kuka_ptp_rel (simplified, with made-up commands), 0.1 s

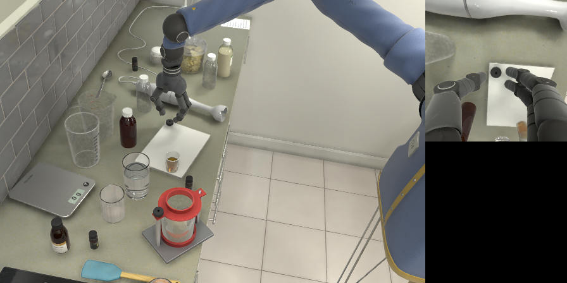R joints 107 42 -126 84 -66 15 -37, 866 -407 974, 0 0 -100, -98 20 0, 37, tips 0 -31 176, 15 29 178, -15 30 178. Torso joints 774. Base. Camera 559 892 2022, 8 -75 -66, -98 -18 8

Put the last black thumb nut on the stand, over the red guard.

PTP_REL {A1 -0.53, A2 -0.03, A3 0.06, A4 -0.08, A5 0.34, A6 -0.33, A7 0.05}
GRIP(37.3)
